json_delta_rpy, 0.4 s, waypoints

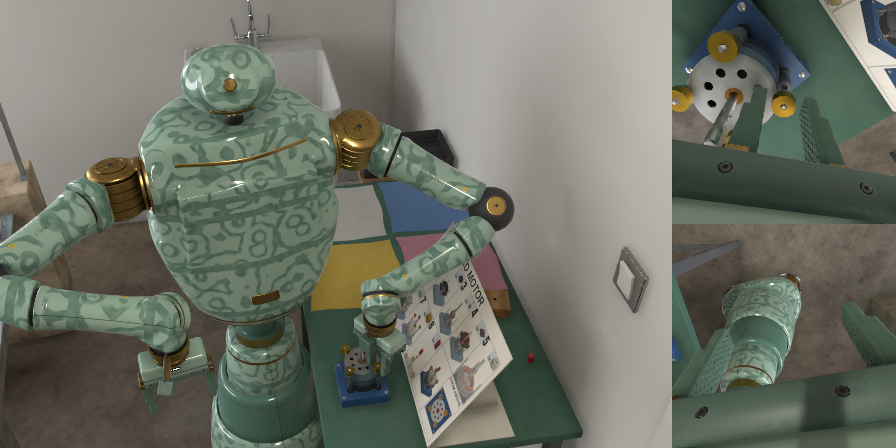R 354 -208 275, 0 1 -100, 1 -100 -1, 98. L 277 207 105, 0 -1 -100, 91 41 0, 31. Base. Camera 1215 -180 1335, -74 23 -63, 32 95 -2

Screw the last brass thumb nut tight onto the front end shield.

{"right": {"position": {"x": 0.0, "y": 0.1, "z": 0.0}}, "left": {"position": {"x": -0.6, "y": 0.0, "z": -0.4}, "rotation": {"roll": 0.5, "pitch": 0.0, "yaw": 55.5}}}
